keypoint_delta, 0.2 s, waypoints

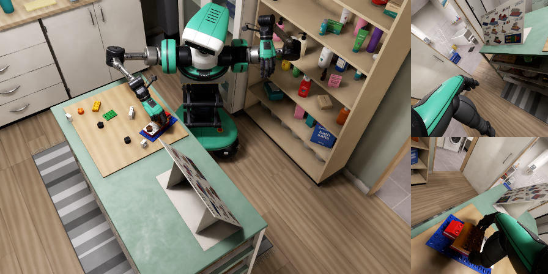R -220 1346 1201, 0 100 0, 78 0 -62, 57, tips 15 9 124, 24 81 125, 7 82 125, -10 43 56, -22 42 51. L 290 1135 1359, 0 100 -1, -6 1 100, 96, tips 15 12 123, 21 -106 124, 4 -106 125, -13 -107 122, -28 -104 102. Base. Camera 1412, 1 78 63, 100 -1 0

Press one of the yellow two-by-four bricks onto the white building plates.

R499512498512501493489501512t502534493i499481497m500483497r500500500l501500501 L500500500500500499500500499t500500500
